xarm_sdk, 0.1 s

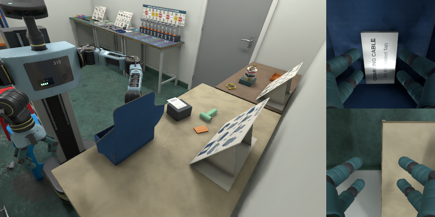R 493 -218 945, 10 1 -99, 0 100 1, 49, tips 19 -33 131, 19 32 131, -19 33 131, -19 -32 131. L 545 167 829, 0 0 -100, -100 2 0, 51, tips 19 32 130, 19 -35 131, -19 -35 131, -19 33 131. Base. Camera 1045 -247 1460, -50 64 -58, 75 65 7
right.set_servo_cartesian([493.2, -218.1, 945.4, 179.4, 5.9, -180.0])
right.set_gripper_position(372)
right.move_thumb(18.6, -32.7, 131.2)
right.move_index(18.6, 32.3, 131.3)
right.move_middle(-18.6, 32.8, 130.9)
right.move_ring(-18.6, -32.4, 131.1)
left.set_servo_cartesian([545.2, 167.3, 828.9, -180.0, 0.2, -91.1])
left.set_gripper_position(392)
left.move_thumb(18.5, 32.4, 130.5)
left.move_index(18.6, -35.2, 131.0)
left.move_middle(-18.6, -34.5, 131.2)
left.move_ring(-18.6, 32.8, 130.9)
base.move(0.0, 0.0, 0.0)

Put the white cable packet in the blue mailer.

right.set_servo_cartesian([493.0, -225.0, 945.2, 179.8, 5.8, -180.0])
right.move_thumb(18.6, -32.9, 131.2)
right.move_index(18.6, 32.0, 131.3)
right.move_middle(-18.6, 33.2, 131.1)
right.move_ring(-18.6, -32.8, 131.1)
left.set_servo_cartesian([545.8, 167.5, 890.3, -180.0, 0.1, -91.1])
left.set_gripper_position(498)
left.move_thumb(18.5, 40.5, 130.5)
left.move_index(18.6, -40.5, 131.0)
left.move_middle(-18.6, -40.7, 131.2)
left.move_ring(-18.6, 40.2, 130.9)
base.move(0.0, 0.1, 0.0)
